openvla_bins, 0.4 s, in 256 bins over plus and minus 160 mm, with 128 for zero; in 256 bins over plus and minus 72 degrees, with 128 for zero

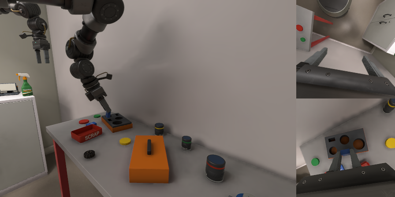R -198 49 679, 36 82 45, 56 19 -81, 27. L -651 -231 874, -1 98 22, -82 -13 55, 110. Base. Camera 289, 1 -98 -22

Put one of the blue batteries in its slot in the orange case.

129 136 130 128 128 128 49 128 128 128 128 128 128 255 128 128 128
